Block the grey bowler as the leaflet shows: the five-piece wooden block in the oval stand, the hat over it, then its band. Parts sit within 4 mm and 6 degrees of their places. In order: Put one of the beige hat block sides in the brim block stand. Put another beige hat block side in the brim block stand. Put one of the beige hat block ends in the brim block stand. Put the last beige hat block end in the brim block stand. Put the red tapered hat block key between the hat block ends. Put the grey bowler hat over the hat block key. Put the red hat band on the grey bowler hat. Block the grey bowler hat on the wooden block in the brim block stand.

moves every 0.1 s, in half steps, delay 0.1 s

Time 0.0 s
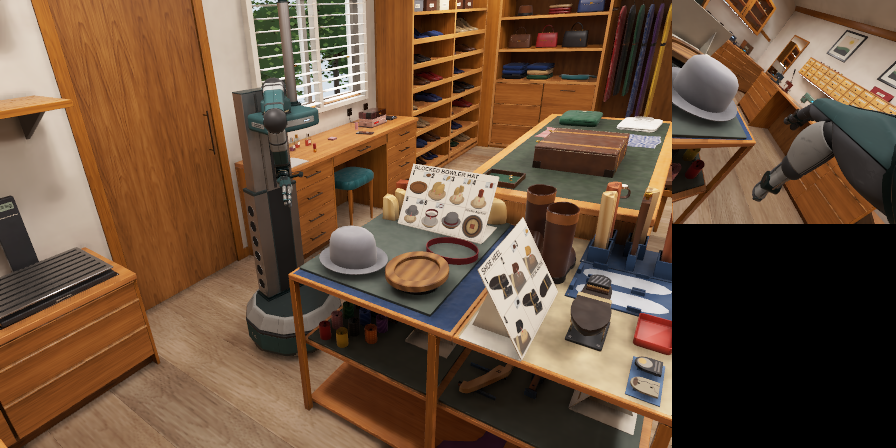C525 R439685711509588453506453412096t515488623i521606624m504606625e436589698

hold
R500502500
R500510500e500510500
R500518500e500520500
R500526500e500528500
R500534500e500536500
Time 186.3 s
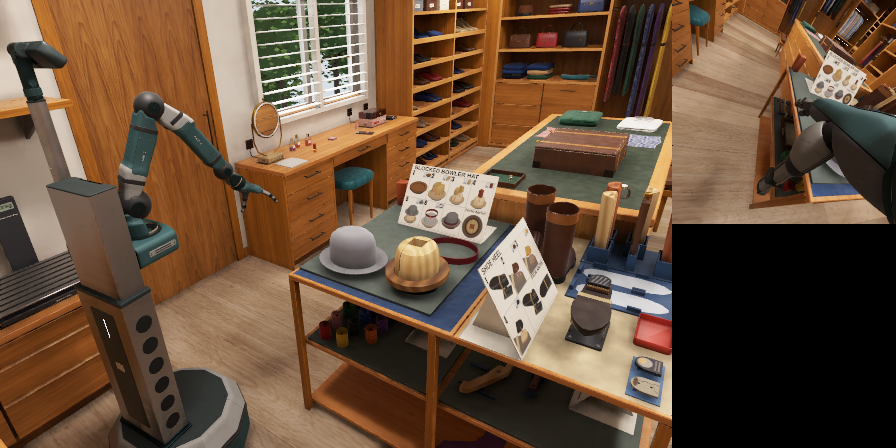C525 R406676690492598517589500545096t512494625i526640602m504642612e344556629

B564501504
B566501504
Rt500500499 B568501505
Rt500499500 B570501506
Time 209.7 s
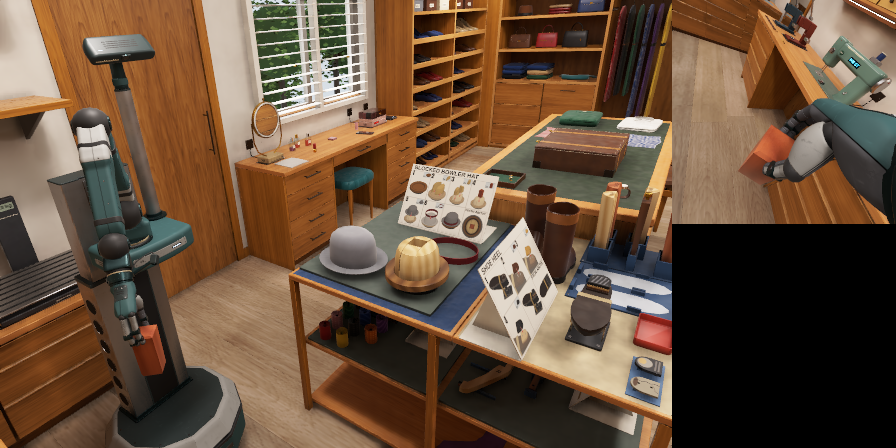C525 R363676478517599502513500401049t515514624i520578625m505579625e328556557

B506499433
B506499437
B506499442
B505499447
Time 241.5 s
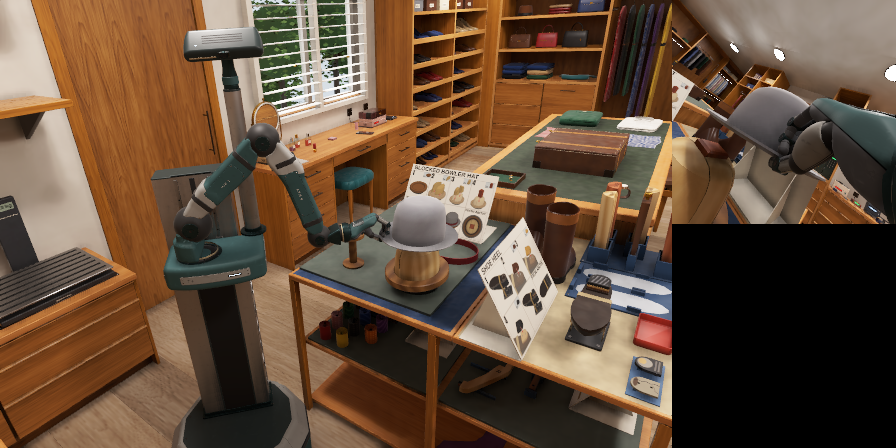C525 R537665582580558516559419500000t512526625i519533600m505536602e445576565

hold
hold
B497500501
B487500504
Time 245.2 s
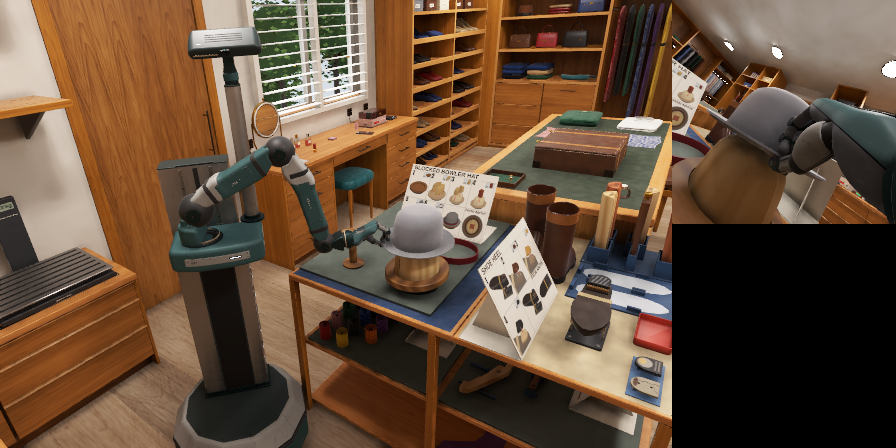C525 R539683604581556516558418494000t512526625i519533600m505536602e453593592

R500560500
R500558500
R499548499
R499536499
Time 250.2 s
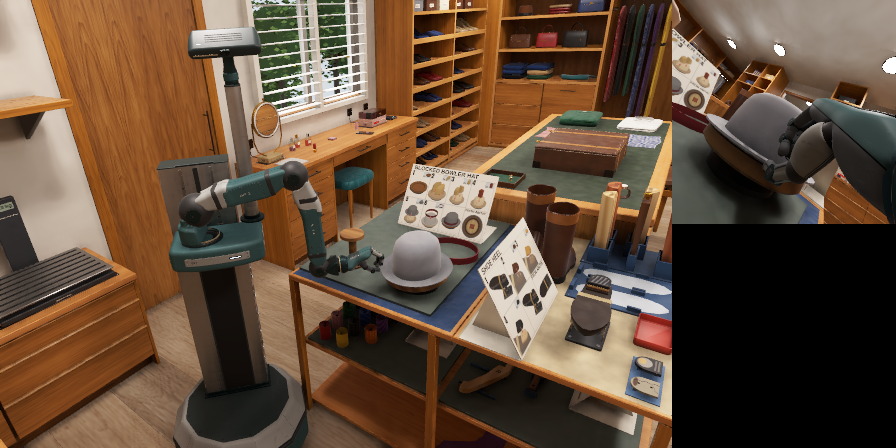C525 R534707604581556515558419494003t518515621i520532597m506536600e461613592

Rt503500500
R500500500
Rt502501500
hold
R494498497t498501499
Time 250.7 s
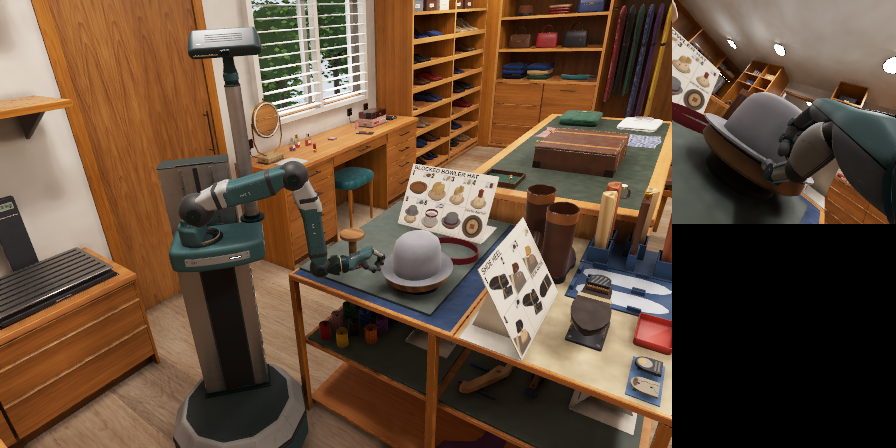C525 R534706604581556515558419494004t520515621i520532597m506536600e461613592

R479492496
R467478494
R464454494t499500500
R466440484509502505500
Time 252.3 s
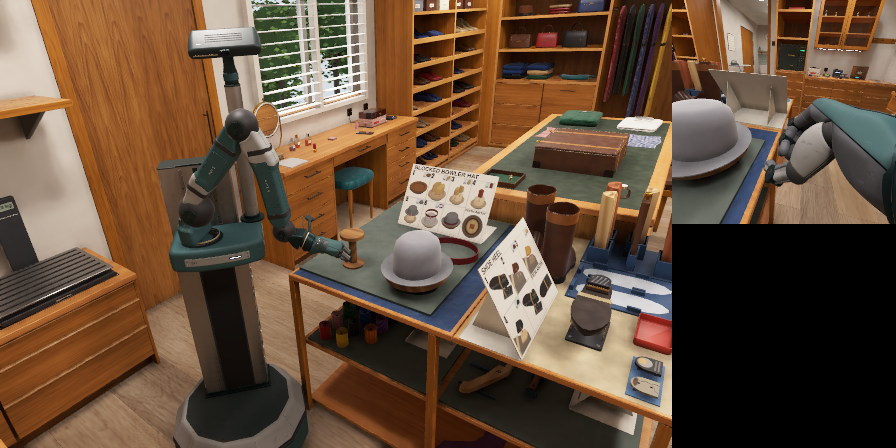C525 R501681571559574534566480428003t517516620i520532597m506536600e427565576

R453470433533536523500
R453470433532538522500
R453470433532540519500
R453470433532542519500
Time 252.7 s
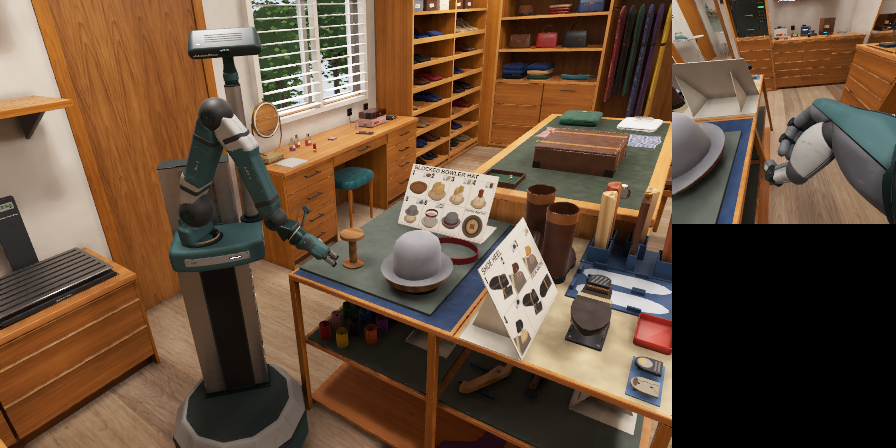C525 R491675558557573537545510411003t517516620i520532597m506536600e409556575

R451470432530542520500
R451470432530544520500
R451470432529544519500
R451470432527546518500
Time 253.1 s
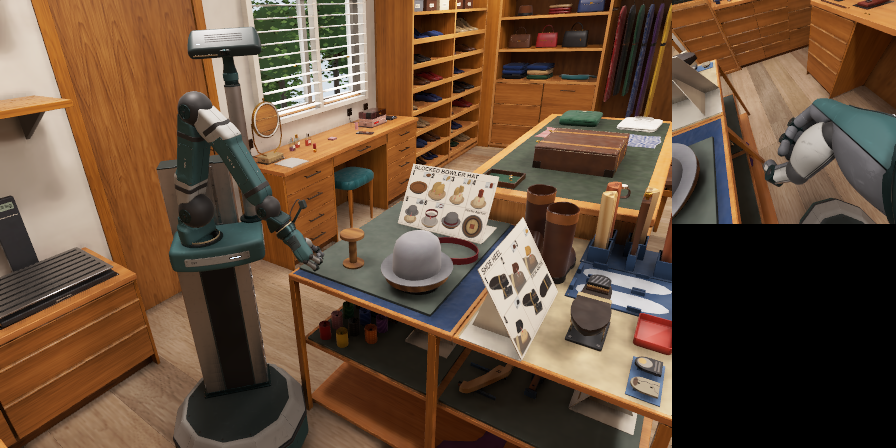C525 R481668545559572536513535407003t517516620i520532597m506536600e395552577

R451470432527548518500
R451470432527548518500
R451470432527548518500
R451470432526548516500
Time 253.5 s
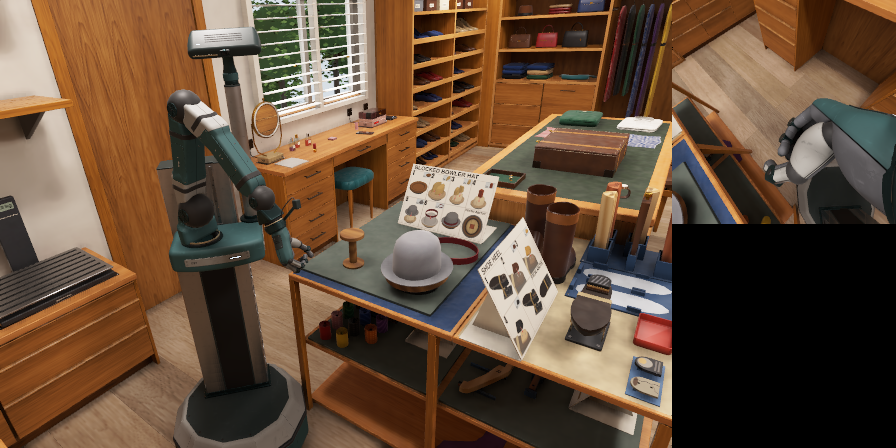C525 R471662532562573530477554419003t517516620i520532597m506536600e388551578

R450470433526548516500
R450470433526550516500
R453470433525550518500
R454472435523548516500
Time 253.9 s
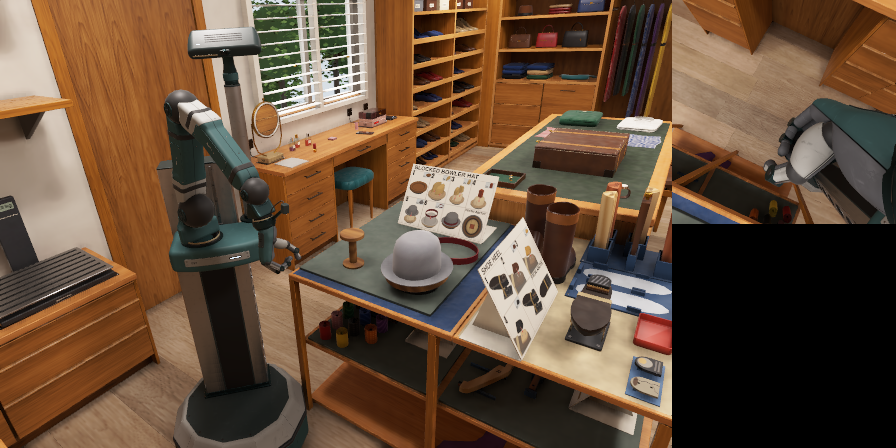C525 R460656519563575522444563445003t517516620i520532597m506536600e387551577

R459474442522544515500
R465478453517536514500
R475484465513528510500
R487490476506518506500
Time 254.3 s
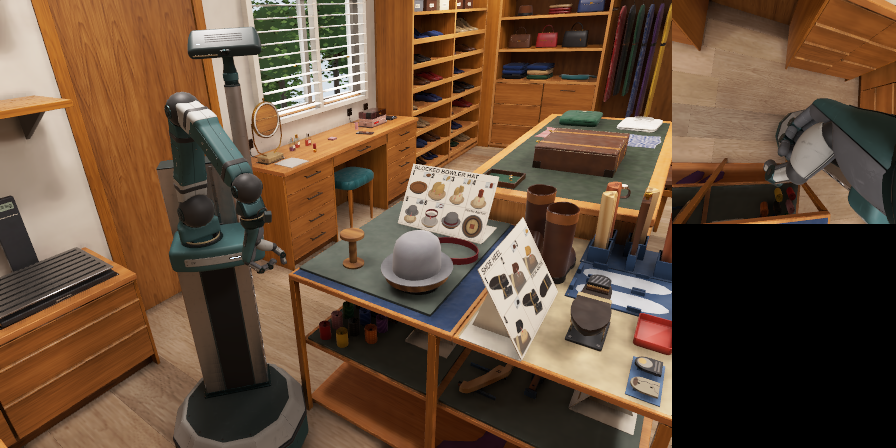C525 R451650507560579514425561477003t517516620i520532597m506536600e390552572

R494496489503508503500
hold
hold
hold
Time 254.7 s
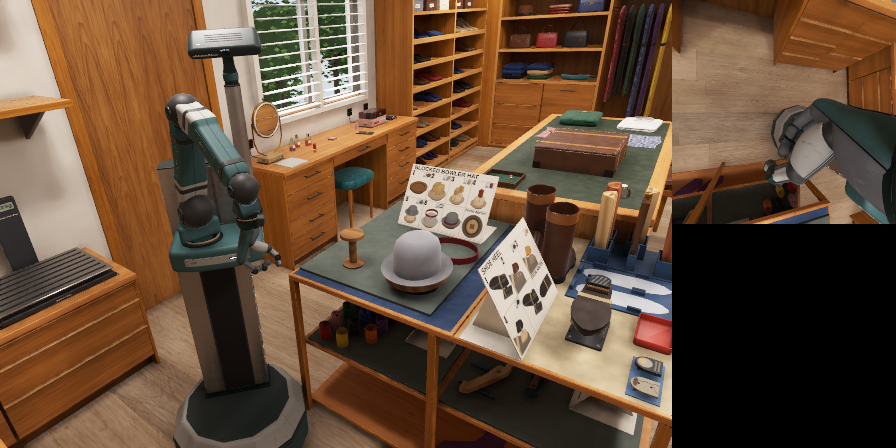C525 R449649504559580512421560485003t517516620i520532597m506536600e391552570

B502500503
B506500510
R501500499 B511500519
B515500527
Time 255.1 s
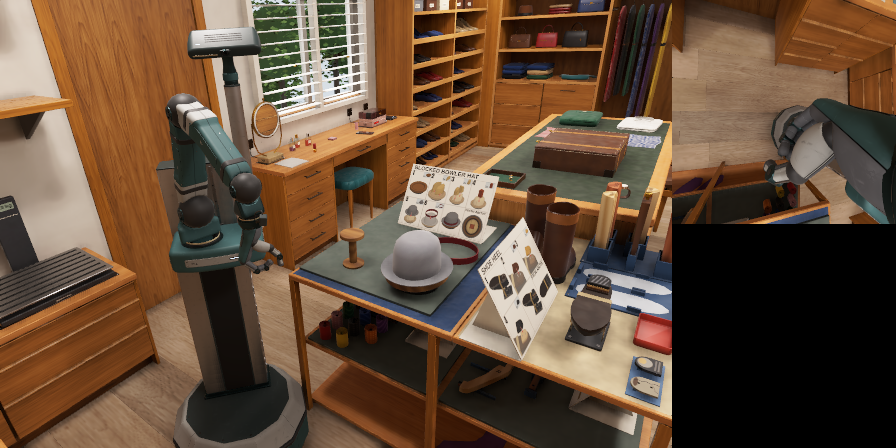C525 R451649504559580513422560484003t517516620i520532597m506536600e391552569

R503500500 B520501535
B525501543
R501500501500498500500 B529501550
B533502556
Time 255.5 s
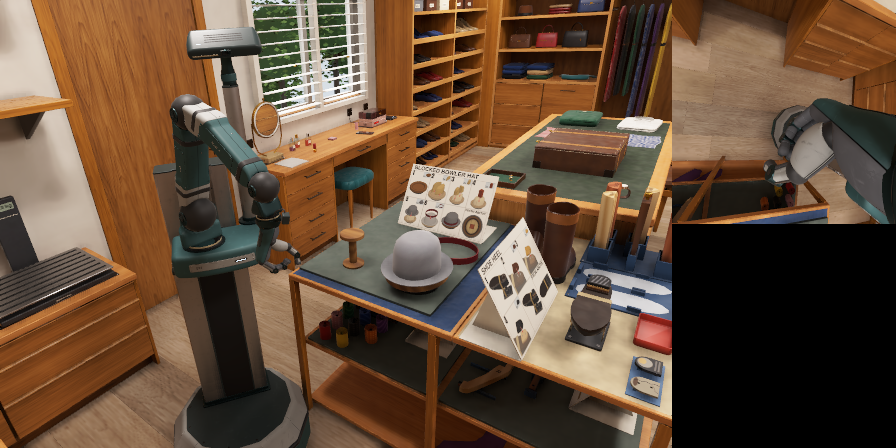C525 R464649504557580519424560475003t517516620i520532597m506536600e396552562

B536502563
B539503568
B542503572
B545503576
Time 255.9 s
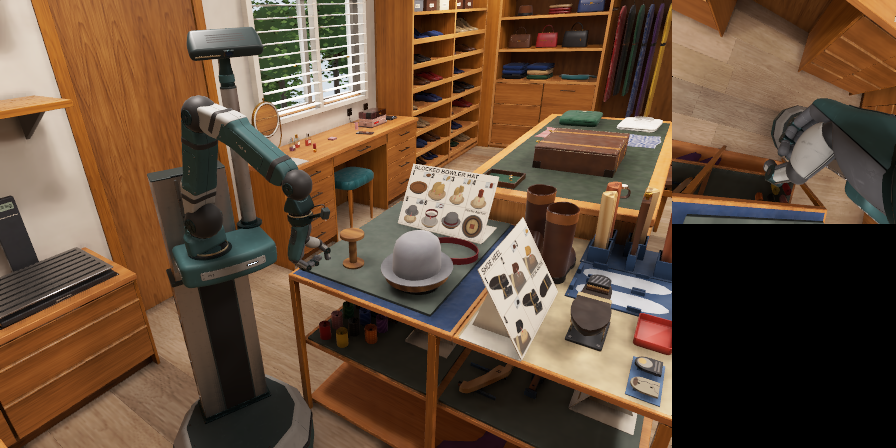C525 R485649508552580530431560460003t517516620i520532597m506536600e407552552

B546503578
B547504582
R501500501 B548504583
B549504583
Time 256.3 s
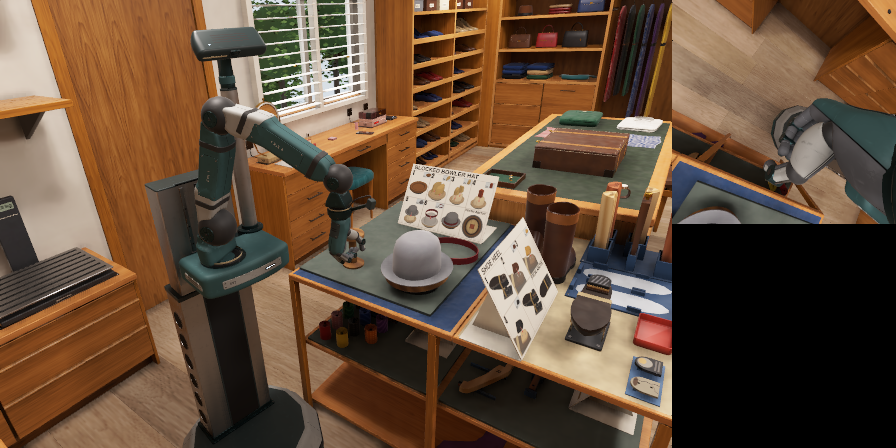C525 R510649518543580542442560445003t517516620i520532597m506536600e423552542

B549504582
B547504581
B546504579
B545504576
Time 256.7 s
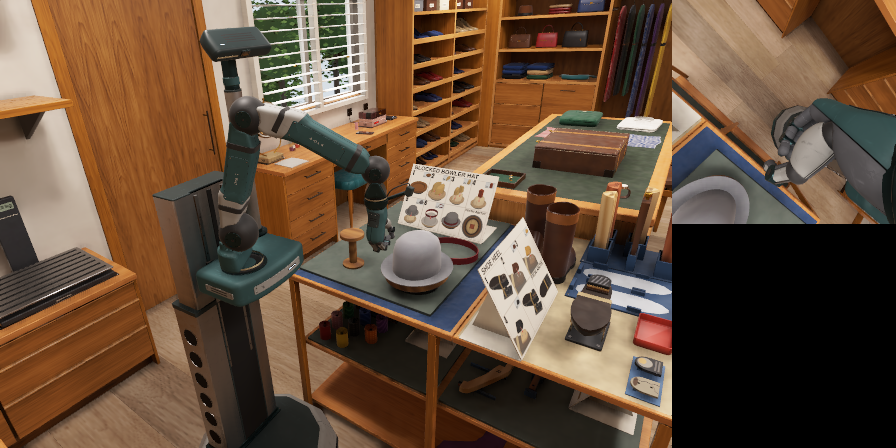C525 R533649534532580551457560432003t517516620i520532597m506536600e443552536

B543503572
B540503567
B537503564
B533503557
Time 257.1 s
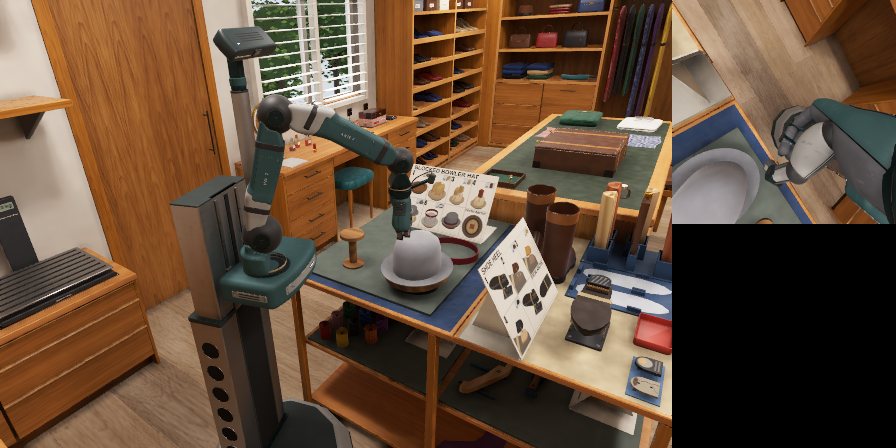C525 R549649552520580557473560425003t517516620i520532597m506536600e461552535

B529502549
R499500499 B525502541
B521502536
B517501529
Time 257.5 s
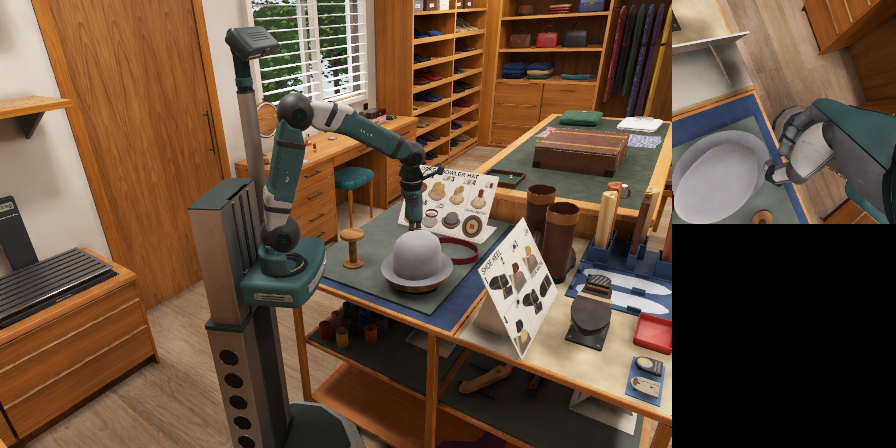C525 R557649566511580559484560422003t517516620i520532597m506536600e473552536

B512501519
R500498497 B507501512
hold
hold
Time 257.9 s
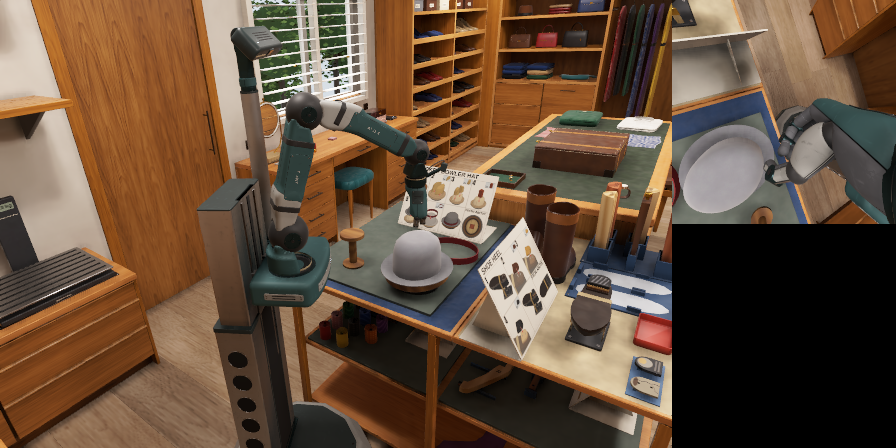C525 R560649570508580559488560421003t517516620i520532597m506536600e479552537

hold
hold
hold
hold
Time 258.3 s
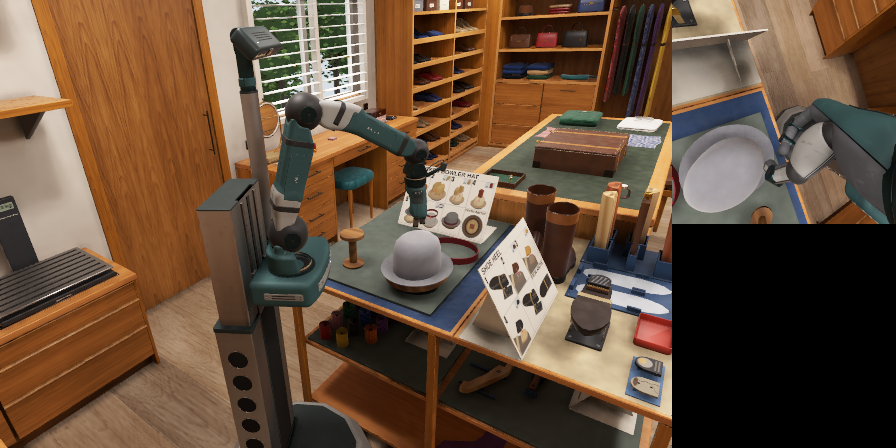C525 R560649570508580559488560421003t517516620i520532597m506536600e479552537

hold
hold
B500500500
B501500506
B503500519
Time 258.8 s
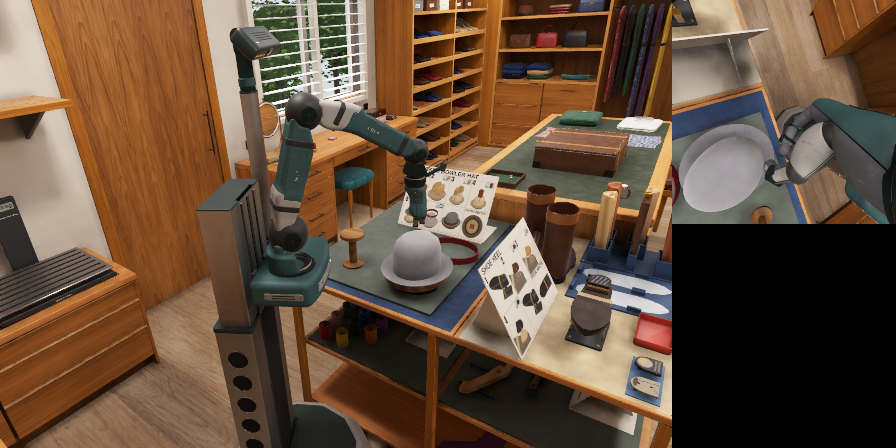C525 R560649571508580559489560421003t517516620i520532597m506536600e479552538

B505500536
R500500503 B507500550
B508500560
R499500501 B509501565
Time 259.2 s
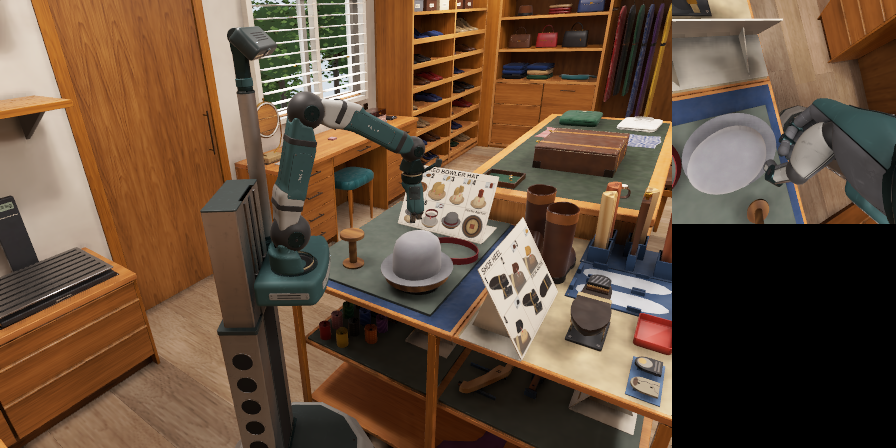C525 R558649582502580560496560420003t517516620i520532597m506536600e480552541

B508501565
B508501561
B507500552
B505500539
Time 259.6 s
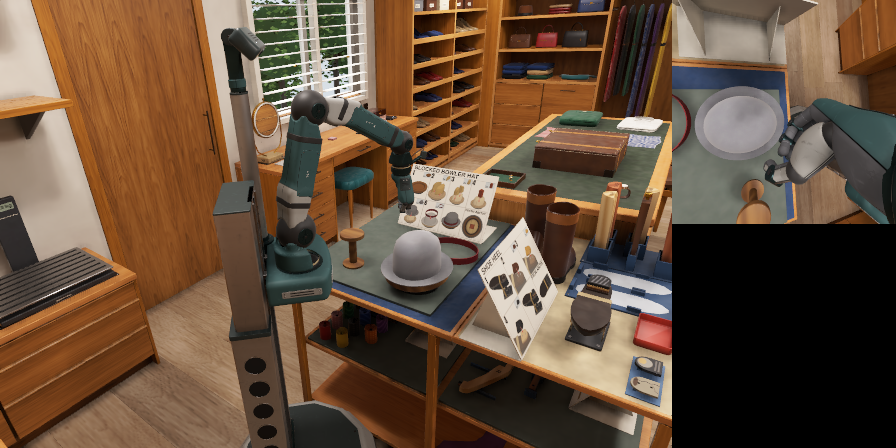C525 R551649600492580560510560421003t517516620i520532597m506536600e482552547

R501500499 B502500522
B500500513
R503500497 B500500518
R501500499 B501500534
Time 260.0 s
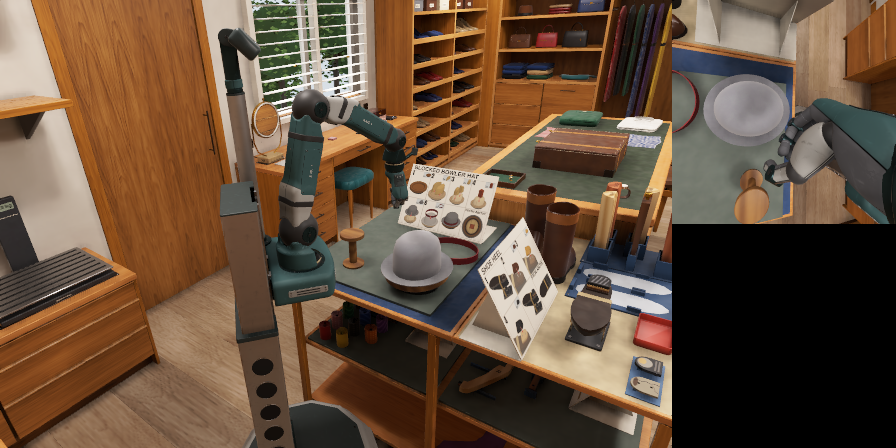C525 R546649610486580558518560422003t517516620i520532597m506536600e482552550

R499500501 B501500550
B501500560
B502500563
B502500559
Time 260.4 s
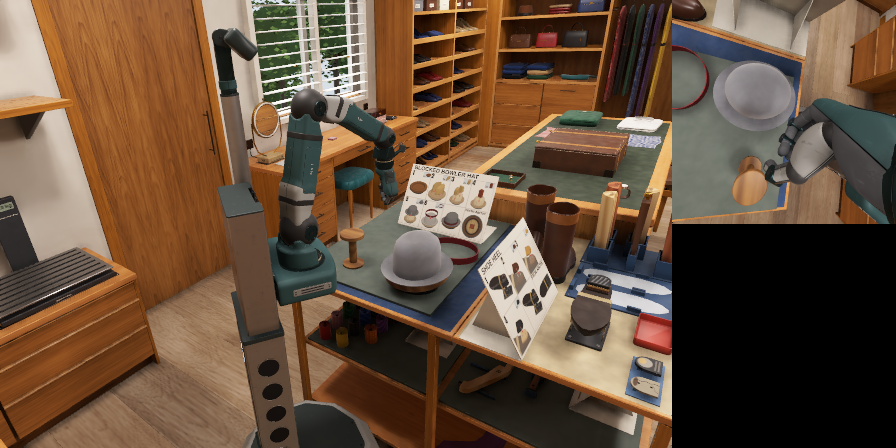C525 R536649622479580556528560425003t517516620i520532597m506536600e480552554

R501500501 B501500547
B500500530
B500500513
R503500497
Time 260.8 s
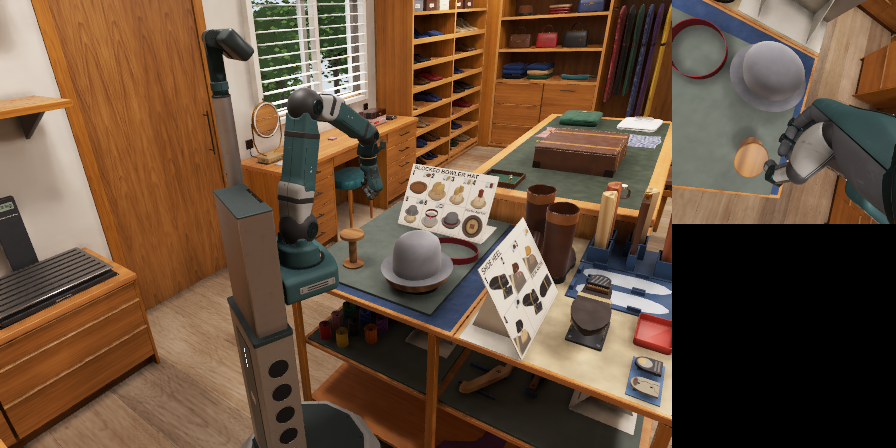C525 R523649633471580553538560430003t517516620i520532597m506536600e478552558

hold
hold
hold
hold
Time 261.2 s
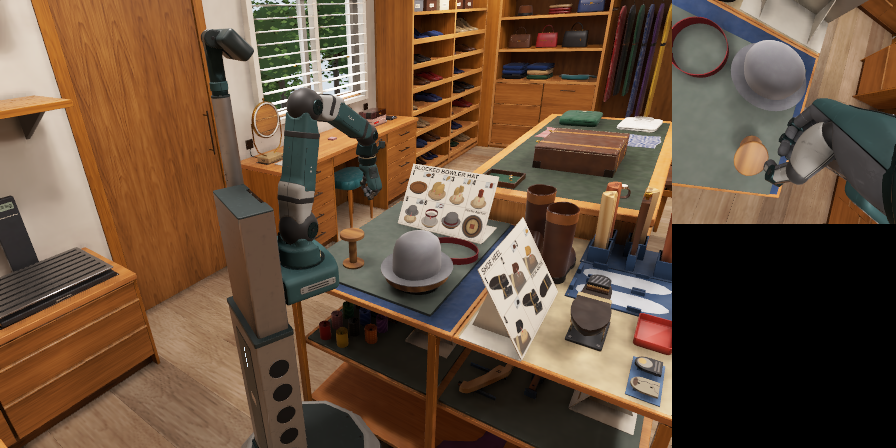C525 R523649633471580552539560430003t517516620i520532597m506536600e478552558

R517508500500502500500t500501504i501524522m499520518
R537518499500506500500i501539527m498532523
R558530500500510500500i501535521m499530519
R575538499500512500500t499501501i500525508m500521509
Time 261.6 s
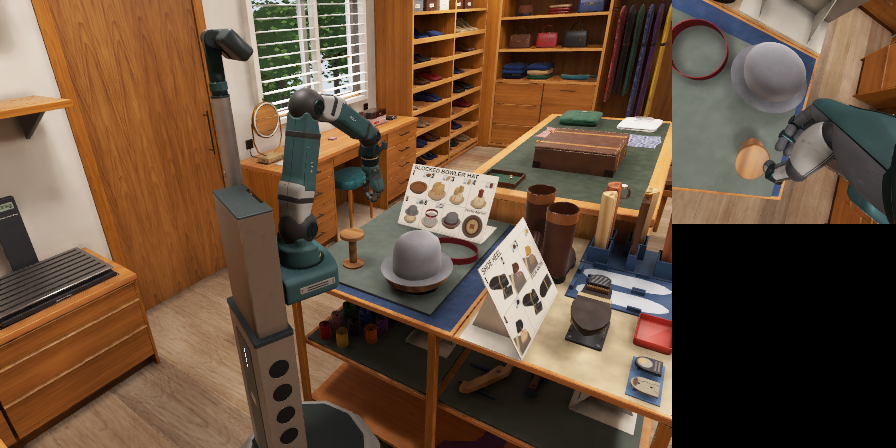C525 R526651633472580553537560429020t517516623i521550617m505552616e480553559

R589544499500512500500t498501500i500512502m500513504
R596548497501514499500
R599550497501516499500t499500500
R599550497501516499500
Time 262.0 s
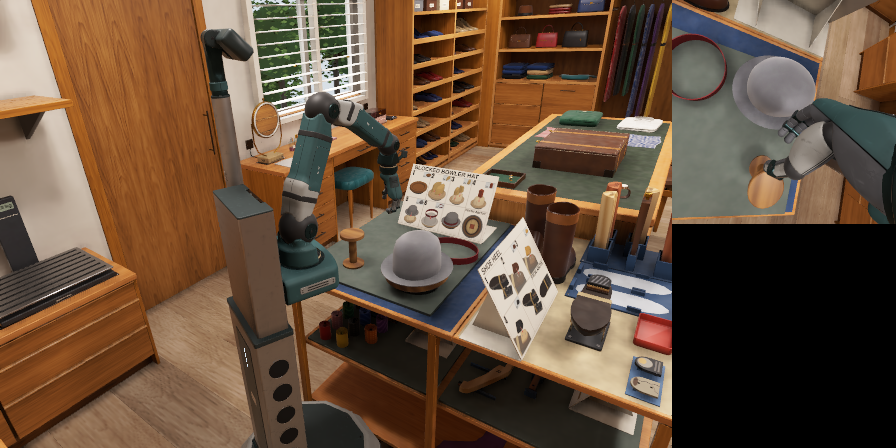C525 R544660633476580555531560426042t515518624i521575625m504575625e491558567

R599550500501516499500
R599550500500516500500
R600548499500516500500
R600548499501516499500
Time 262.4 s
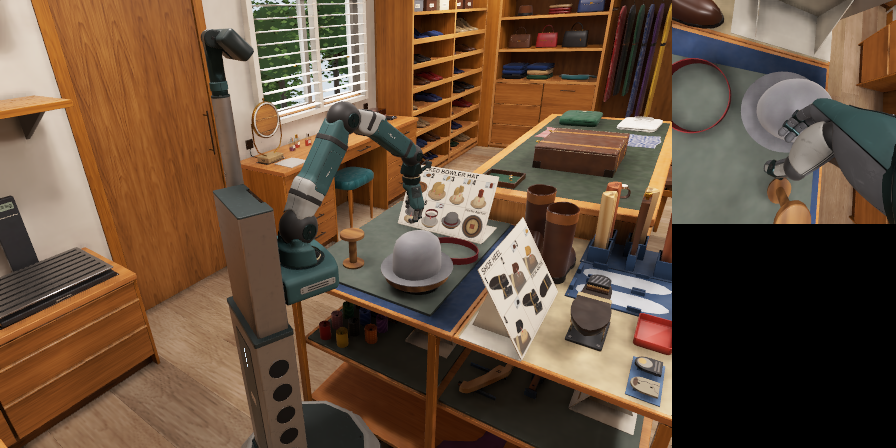C525 R566670632483580557522560423044t515517624i521576625m504576625e506567574

R600550499501516499500
R599550500501516499500
R599550500501516499500
R598550499501516499500
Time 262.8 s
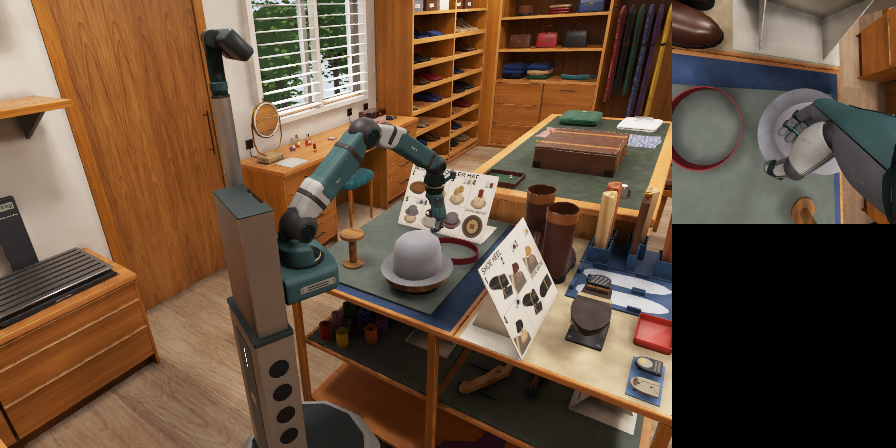C525 R587681632489580559513560421044t515517624i521576625m504576625e521581579

R592556499501514499500
R586566499501514499500
R572578499501512499500
R557588501501510499500
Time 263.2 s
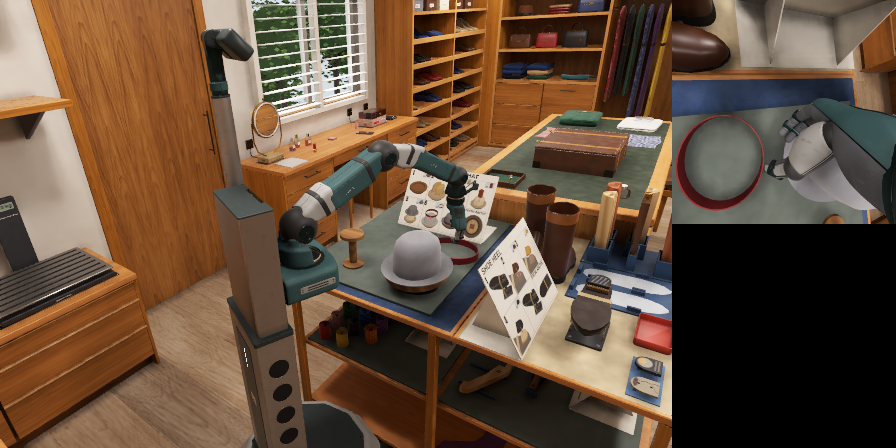C525 R605691631494580560506560420044t515517624i521576625m504576625e534600581

R537590502
R521586501503504497500
R510566501
R501544501
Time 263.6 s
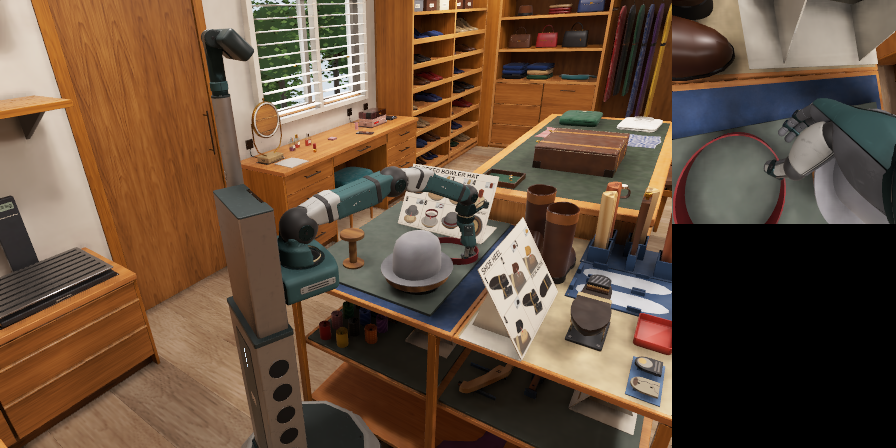C525 R616712631498580560501560420044t515517624i521576625m504576625e540621582

R499522501
R500508500500500500500
R500500500
hold
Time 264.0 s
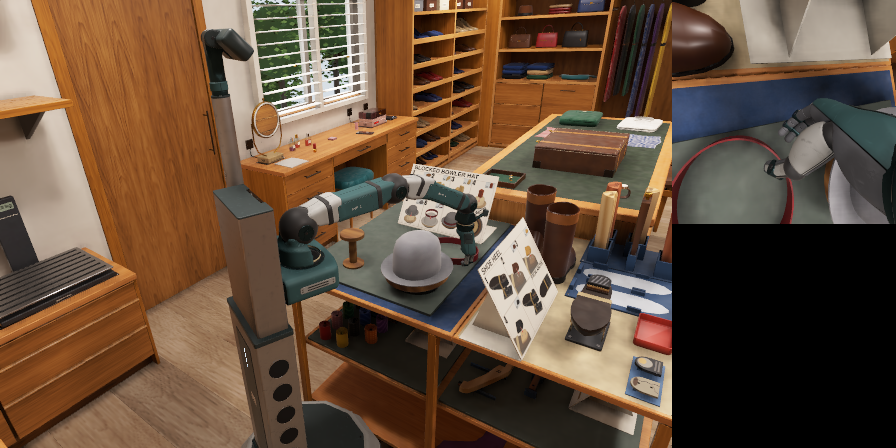C525 R617718631499580560501560420044t515517624i521576625m504576625e541626583

hold
hold
Ri501492502m500490501
Ri501484497m500483494
Ri501482496m500483494
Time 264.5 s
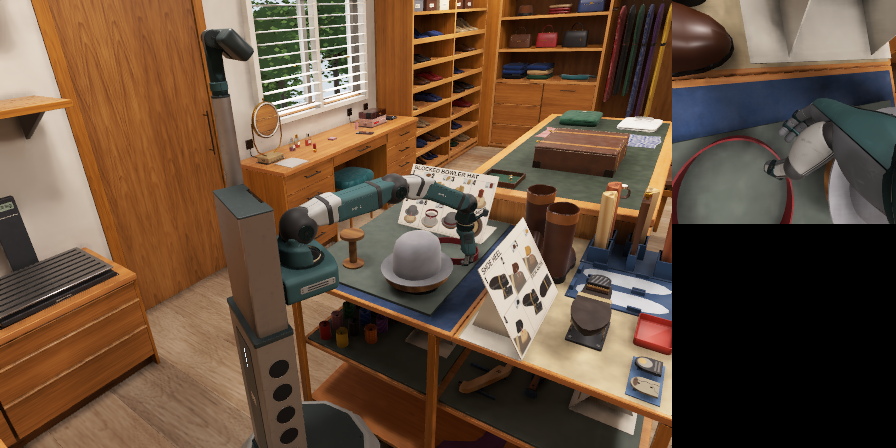C525 R617718631499580560501560420042t515517625i521575625m504574626e541626583

Ri500482495m500484493
Ri499484493m501485492
Ri498484492m501486492
Ri498486492m501488492
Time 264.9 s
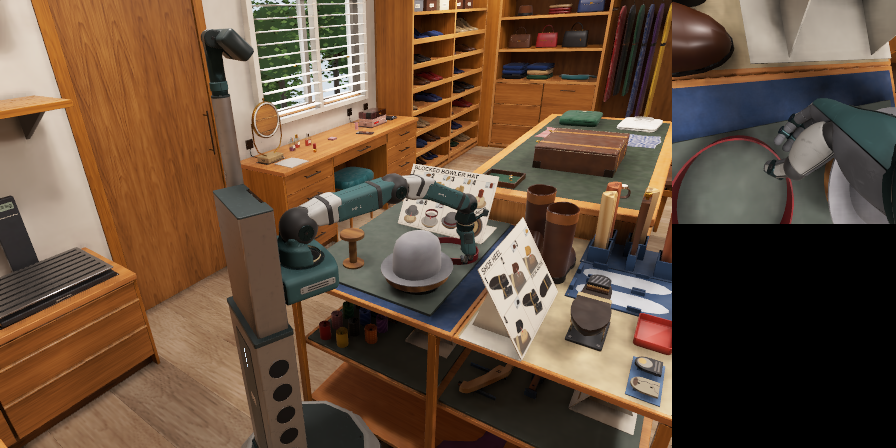C525 R617718631499580560501560420023t515517625i522555621m504555619e541626583

Ri499491495
Rm500496497
hold
hold
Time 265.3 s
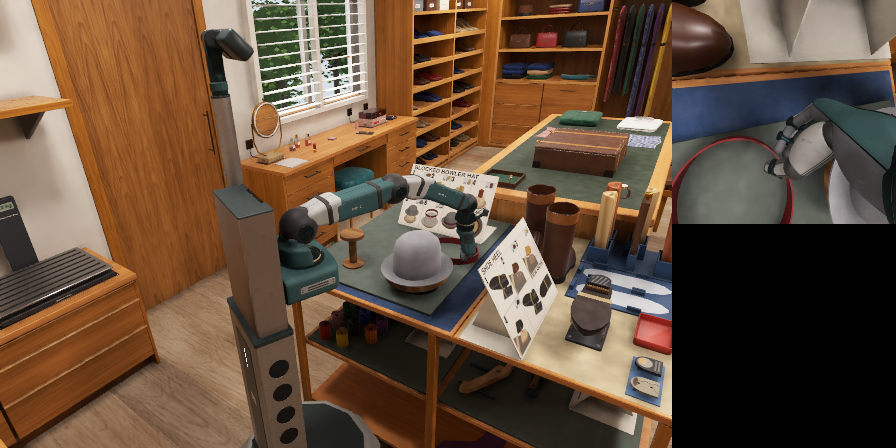C525 R617718631499580560501560420007t515518625i520539612m505541610e541626583

hold
R500516500
R500532500
R500540500500502500500
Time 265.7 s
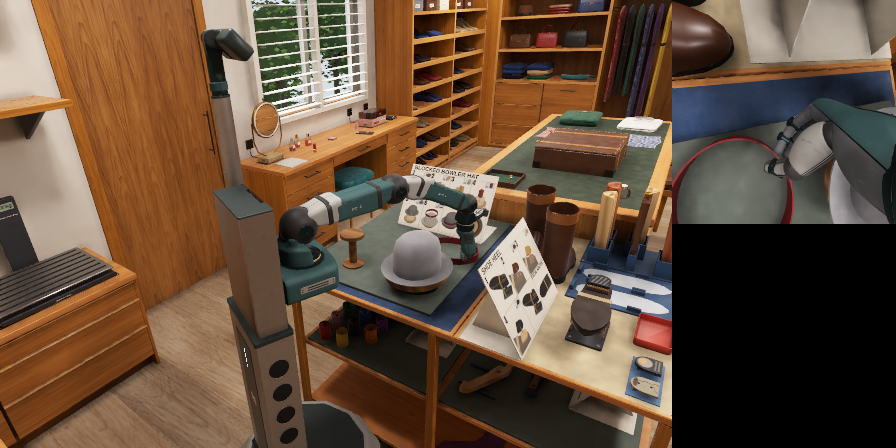C525 R617719631499580560501560420007t515518625i520538612m505540609e541627583

R500538500
R500534500
R500528500
R499516499
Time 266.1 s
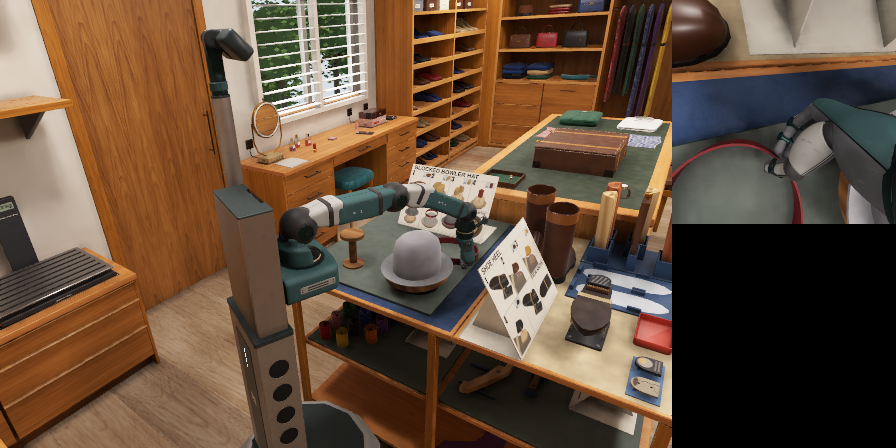C525 R617727632499580560501560420007t515518625i520538612m505540609e541634583

hold
hold
hold
Rt501507500
Rt500509500
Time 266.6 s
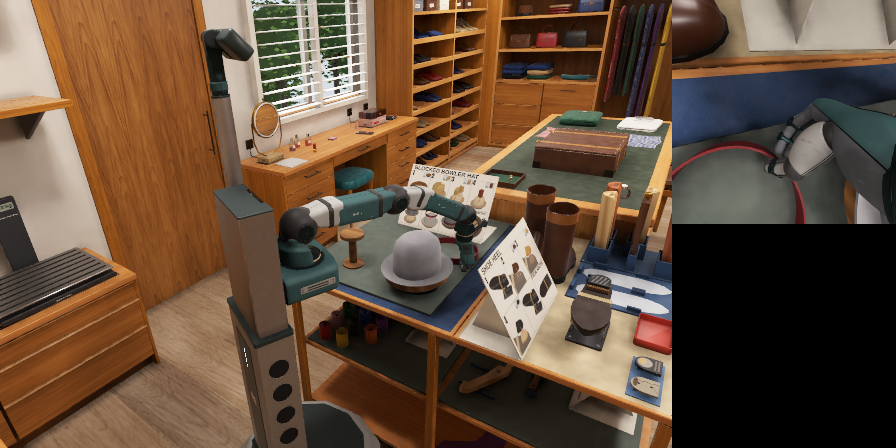C525 R616729631499580560501560420007t515518625i520538612m505540609e541635583

Rt502517496
Rt501517496
Rt501517495i500499499
Rt501516495i500498498
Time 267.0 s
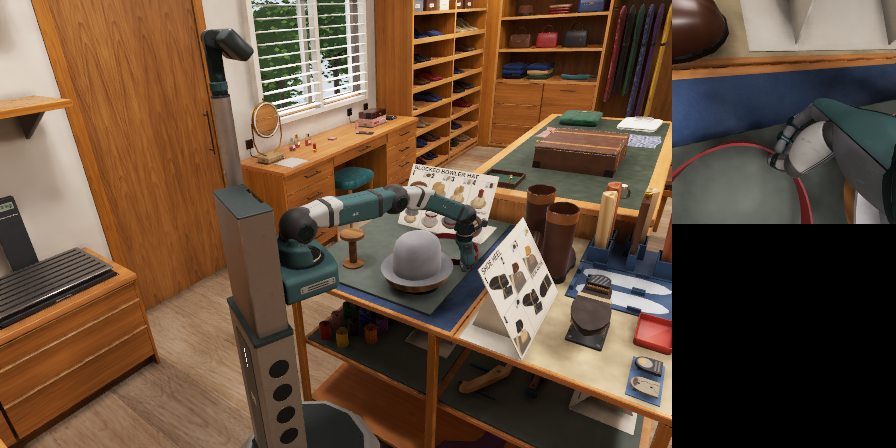C525 R616729631500580560501560420000t516529623i520540613m505540609e541635583

Rt501516494i500496496m500499500
Ri500496497
Rm500498500
hold
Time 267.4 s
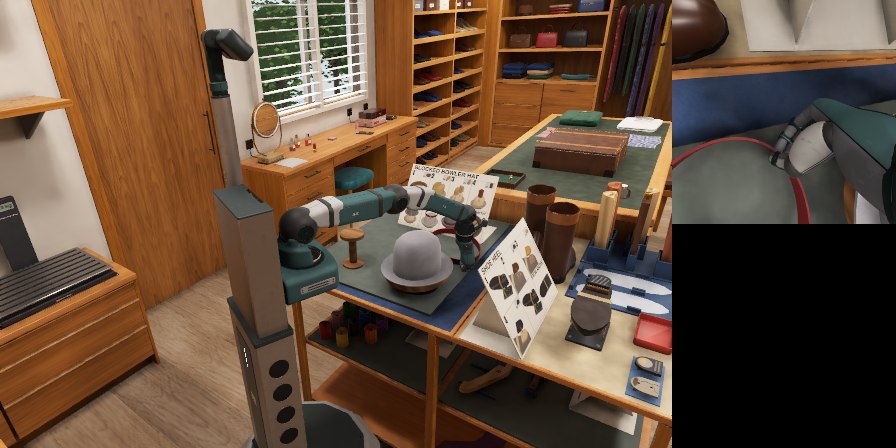C525 R616729631500580560501560420000t516530622i520541613m505541610e541635583

hold
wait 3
R500500500
R500490500
R500480500
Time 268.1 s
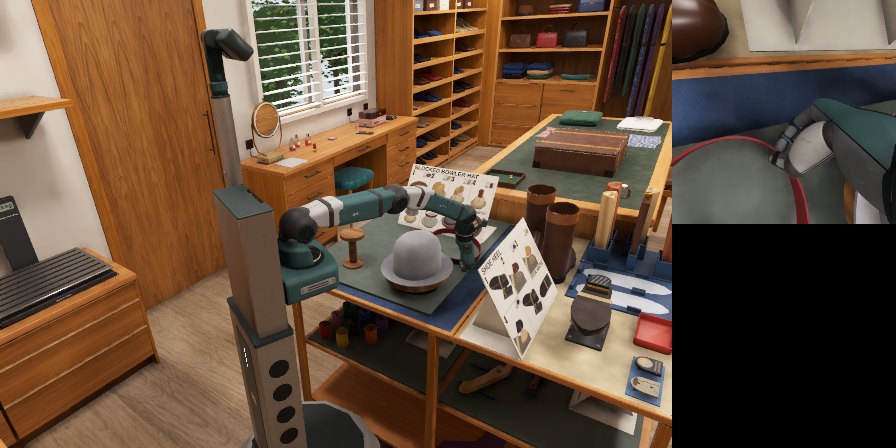C525 R616729631500580560501560420000t516530622i520541613m505541610e541635583

R501472501
R501474501
R500484500
hold
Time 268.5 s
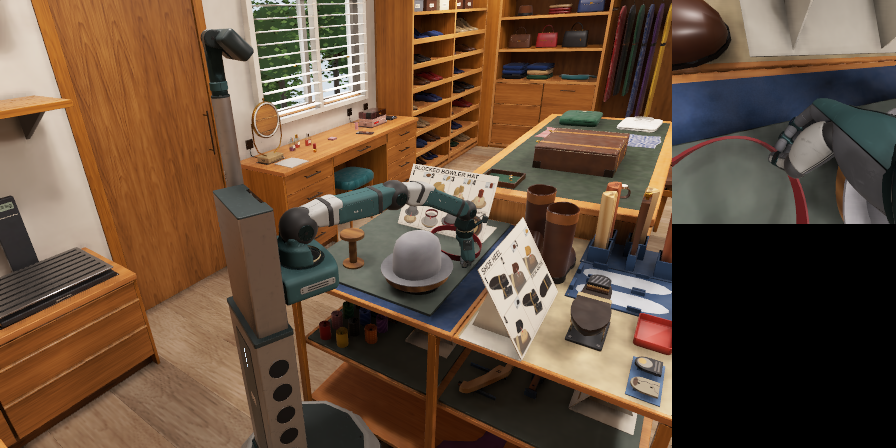C525 R617724632500580560501560420000t516530622i520541613m505541611e541631583

hold
Rm500499498
R500498500i500496498m500498498
R500484500m500497497
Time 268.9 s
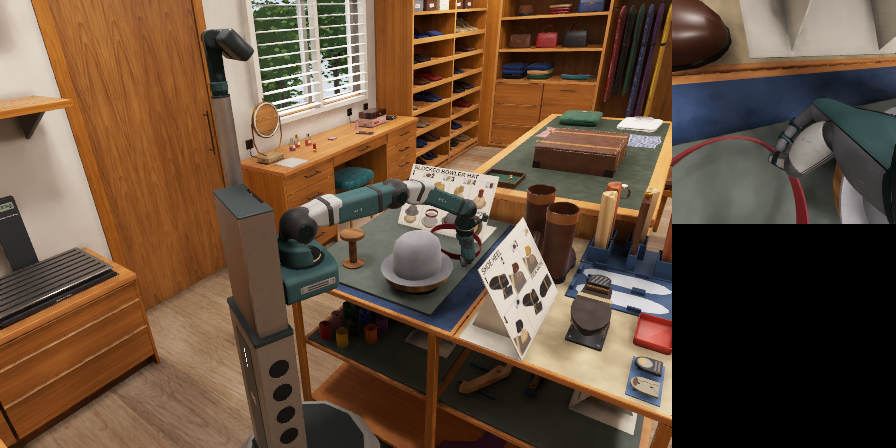C525 R617723631499580560501560420000t516530622i520541613m505541611e541630583

R500464500m500496497
R500440500500498500500m501495496
R499422499500496500500i500496497m501495496
R497408497501492499500
